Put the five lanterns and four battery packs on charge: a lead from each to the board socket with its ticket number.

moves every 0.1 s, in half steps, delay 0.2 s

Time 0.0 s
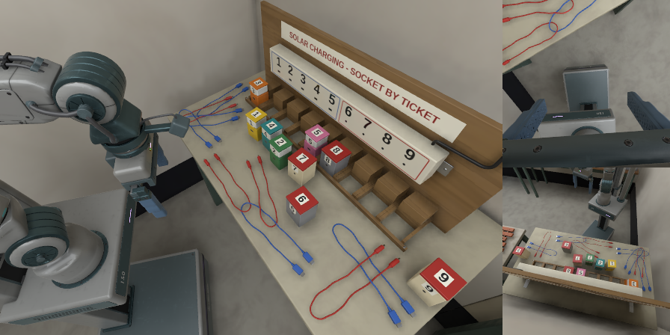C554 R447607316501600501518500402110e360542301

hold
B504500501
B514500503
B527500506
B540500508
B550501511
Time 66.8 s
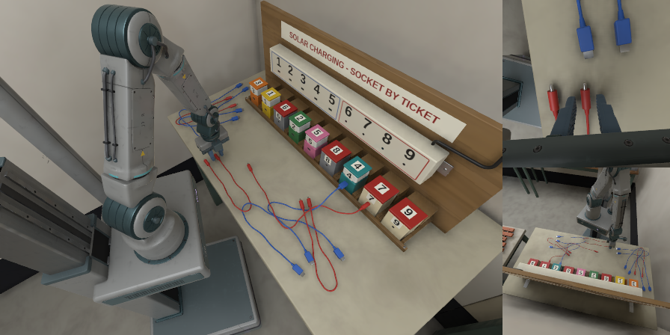C554 R447697408495600508581499558027e438558368

hold
hold
R500498500
R501484498
R509468494498504499500
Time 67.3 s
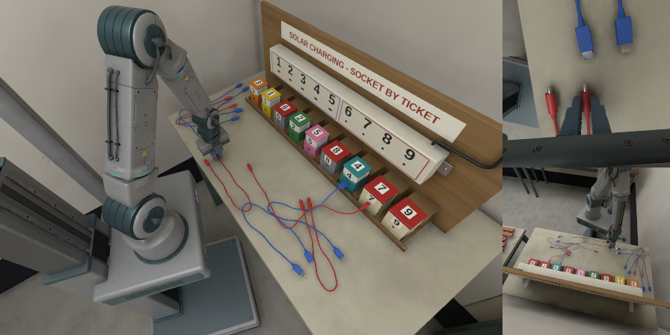C554 R447698408495600508582499558011e439559369

R542466482498520499500
R576476473500540500500
R601486464500552500500
R609492462500556500500
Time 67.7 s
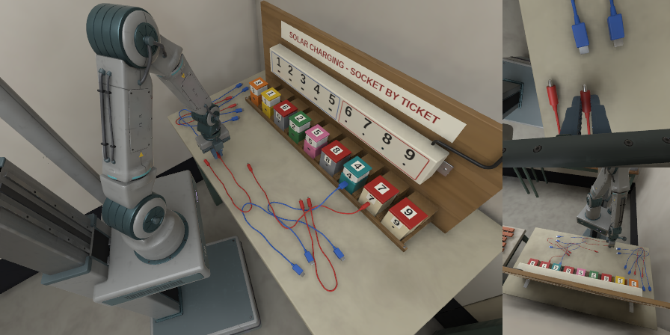C554 R450693406496600508585499553011e438556365

R612494462500558500500
R613496460500560500500
R613494460498560499500e528510497
R610494461498560499500e527512503
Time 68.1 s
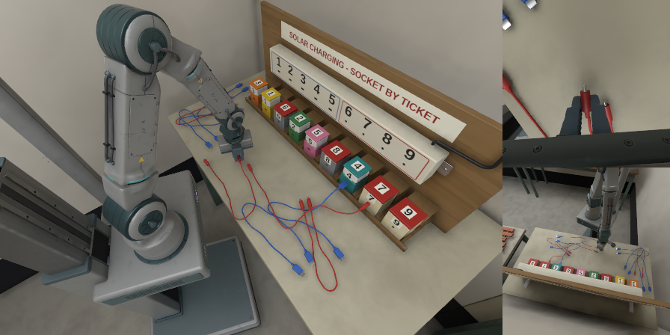C554 R473691398499600509599500515011e446555359

R610496461500558500500e531514503
R612496462501558498500
R612494462501558498500
R612494462498558499500
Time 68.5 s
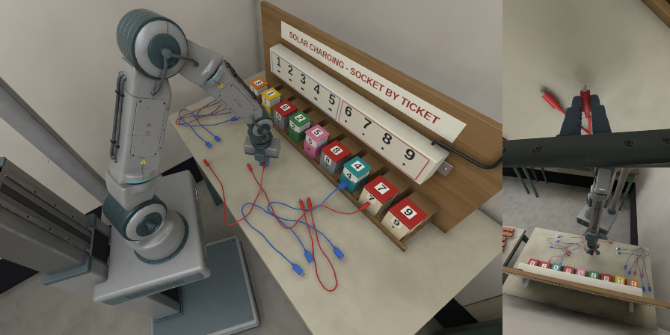C554 R497690389503600509596500471011e453558359

R610494461498558499500
R608496464500556500500
R594496474501546498500
R577498490501534498500
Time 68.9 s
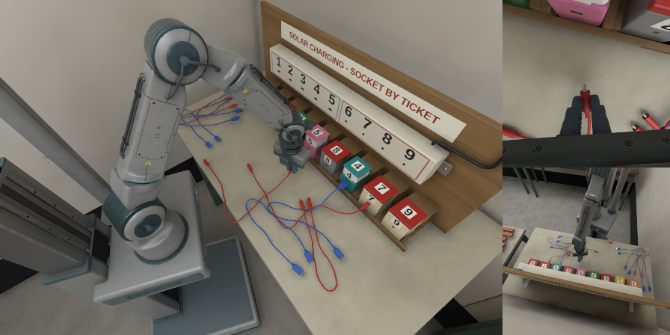C554 R521688381506600507575500433011e461564361

R553500505
R535502512500506500500
R519502512
R507500507
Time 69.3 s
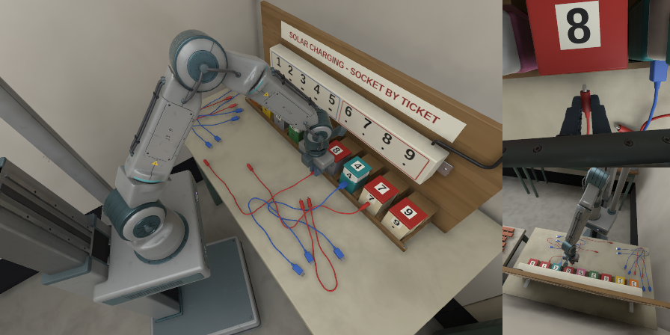C554 R537688378508600505555500417011e469570363

hold
hold
hold
hold
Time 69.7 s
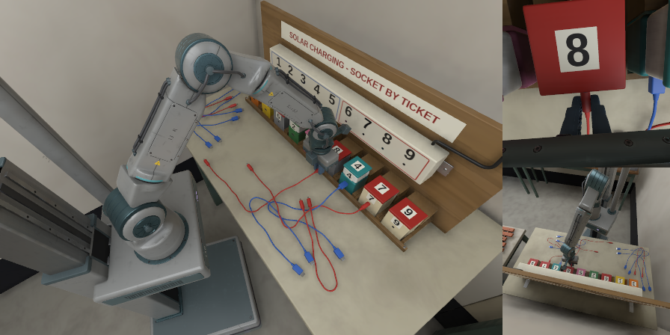C554 R540688379508600505555500416011e470572364

hold
hold
hold
R506500502500498500500
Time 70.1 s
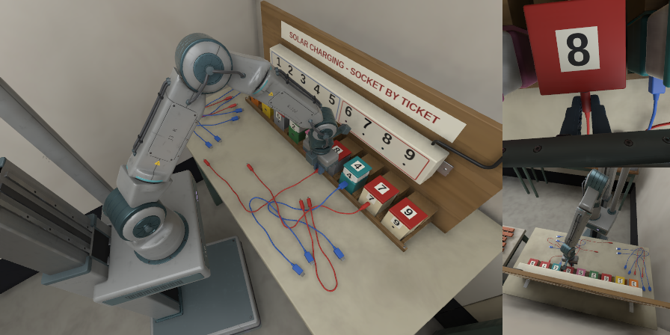C554 R540688379508600505555500416011e470572364

R511502505
R513502506
R514500509
R514500509
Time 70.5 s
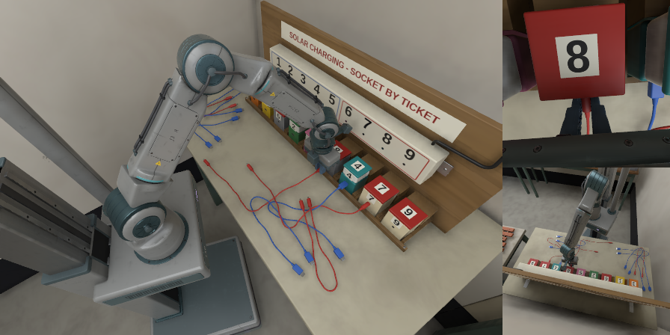C554 R541688380508600506555500417011e471572364

R517500511
R517502511
R517502511
hold
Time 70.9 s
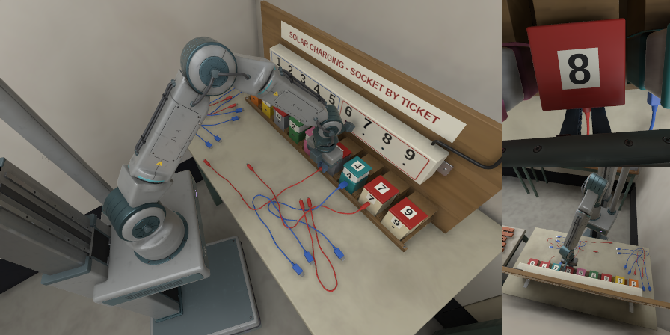C554 R543688381507600505555500417011e472574365

hold
R505500503
R498500499
hold
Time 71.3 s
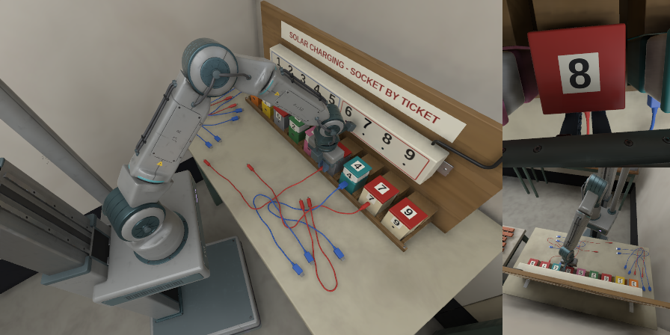C554 R544688382507600505555500417011e473575366

R500498500500500500511
hold
hold
hold
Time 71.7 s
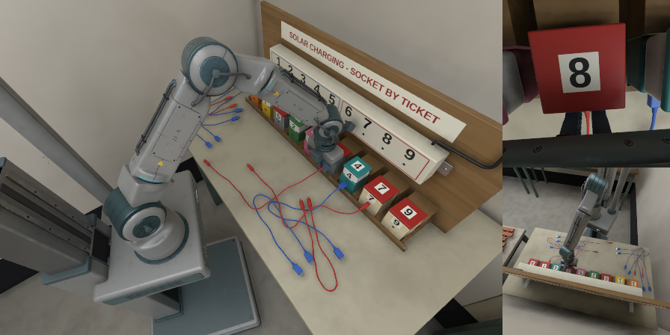C554 R544688382508600505555500417022e472574365

R500498500
R497486498
R492472495e481482500
R474460481500498500500
R458458466500492500500
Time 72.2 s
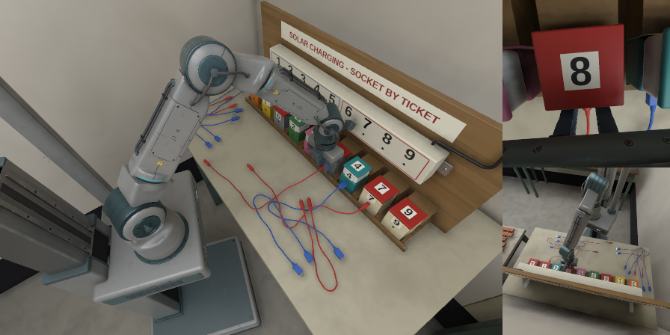C554 R543686381508600505555500417022e471574365

R459470448500470500500
R469486440500446500485
R479500439500432500500
R482502442500430500500
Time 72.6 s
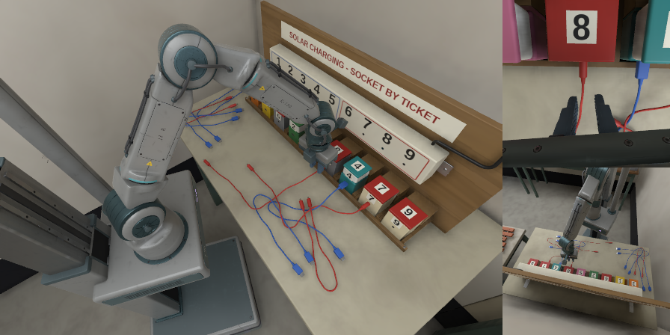C554 R536679373507600506567500426017e465565359

R484502443500430500500
R484504443500430500500
R485510445500432500500
R487516454500438500500e511500467
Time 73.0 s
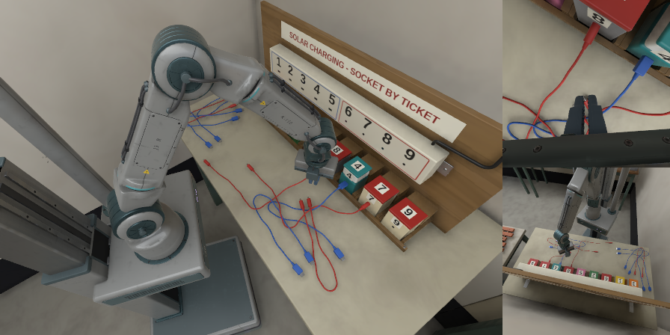C554 R532679362504600509593499463005e467560347

R491526473499460502500
R495530492500484500500
R500520500500496500500
hold
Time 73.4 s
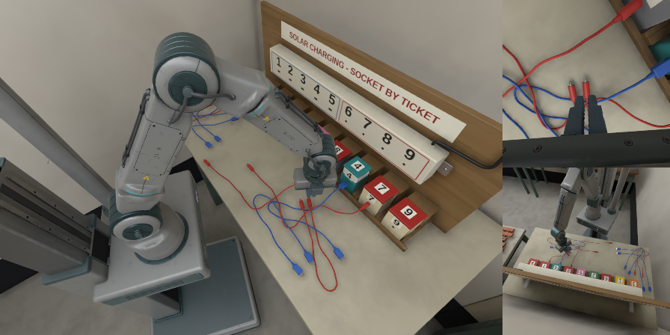C554 R529684353500600509600499505005e469560339

hold
R499500502498500499522
hold
R500500500500500500500
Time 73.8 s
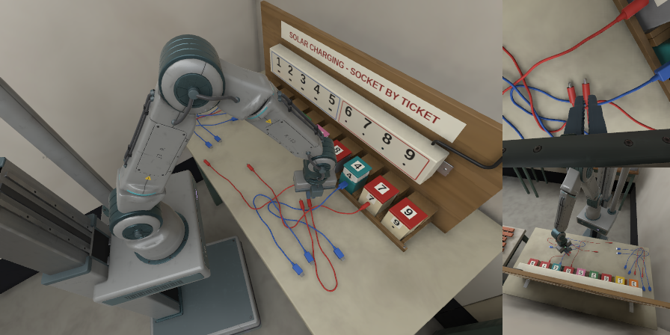C554 R530685353500600509600499506005e471561339

hold
R500502500
R501516506
R504534509
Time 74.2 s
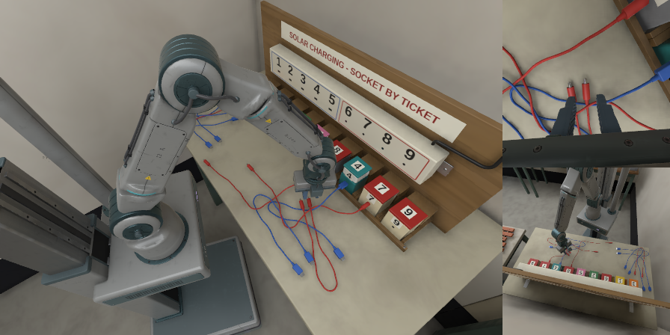C554 R530685353500600509600499506027e471561340

R506548509
R505550508
R504538498
R503522488
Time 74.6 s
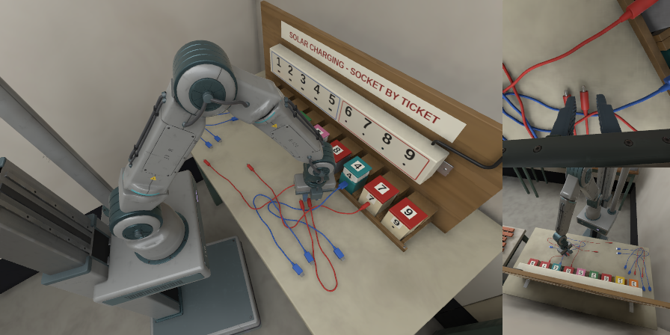C554 R530693355500600509600499506027e475565341

R501508487500502500500
R500502493
hold
hold
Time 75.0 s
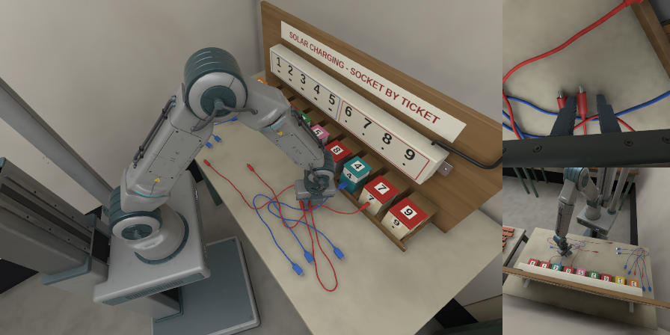C554 R531697353500600509600499505027e479568341

hold
hold
hold
hold
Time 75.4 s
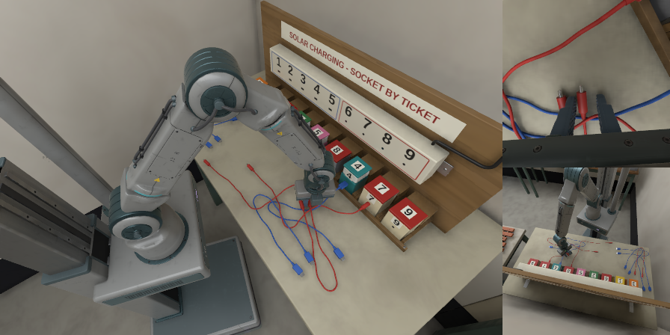C554 R531697353500600509600499505027e479568340

R500500500500500500473
hold
hold
hold
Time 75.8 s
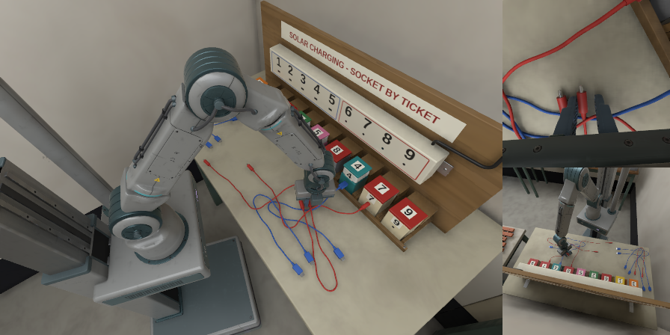C554 R531697353500600509600499505012e479568340

R498494499
R497484498
R495476497
R493474496
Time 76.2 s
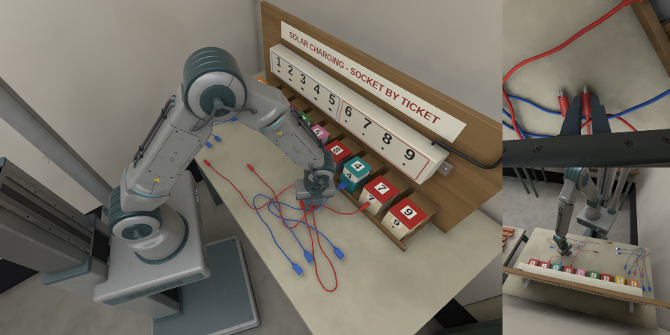C554 R531697353500600509600499505011e478568340

R496478495
R498486496
hold
R500498500
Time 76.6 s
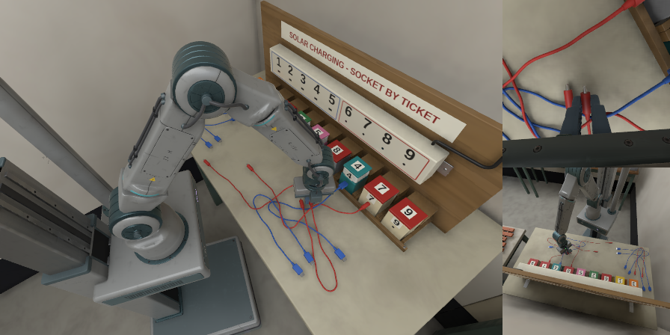C554 R530692352500600509600499505011e475565339

hold
hold
hold
R509498489500508500500
R522496473500520500500
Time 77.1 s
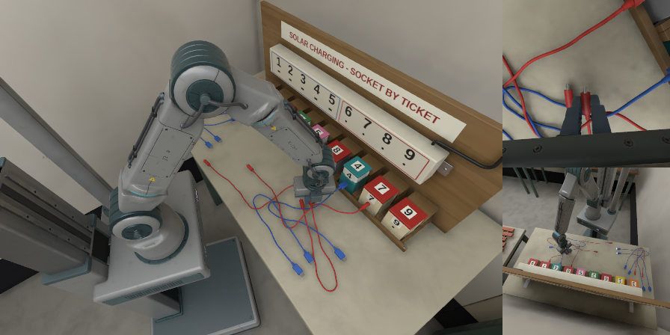C554 R529691352500600509600499505011e475564339

R539494449500536500500
R554494430501552498500
R566492414500562500500e525518487
R572490408500568500500
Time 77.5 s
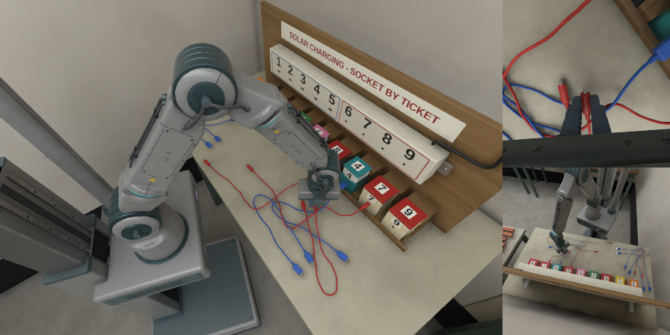C554 R534691346501600509600499491011e476565338

R575490408498570499500
R577492411498568499500
R590492436500560500500
R602494462501552498500
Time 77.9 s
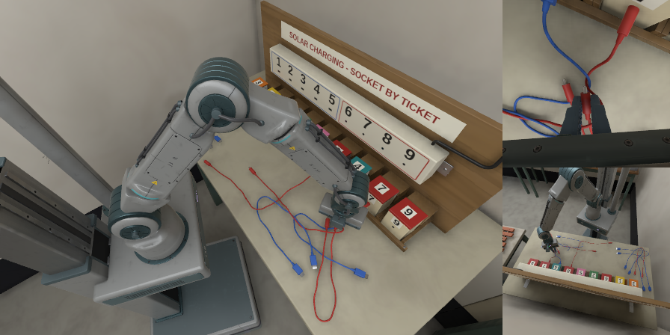C554 R548689327506600507584499445011e482570334

R596496490498536499500
R580498508498522499500
R558500517499510497500
R537502516501504498500
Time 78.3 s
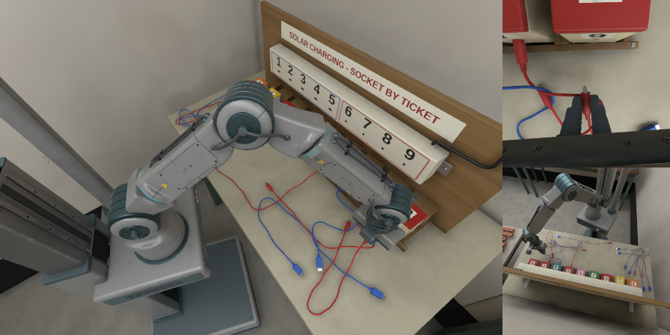C554 R568687318508600505557500418011e492581334

R519500512
R508500505
hold
hold
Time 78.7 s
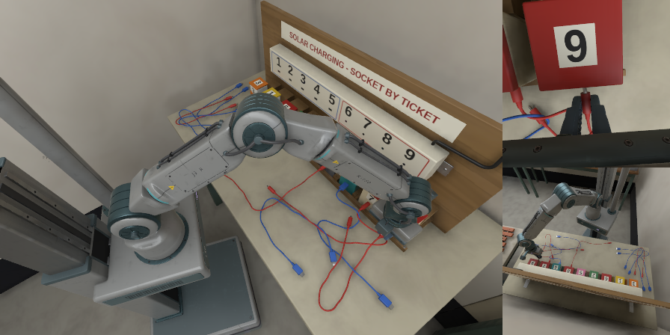C554 R577687321508600505553500415011e496587335

hold
R505500503
R511500509
R514500511e509516513
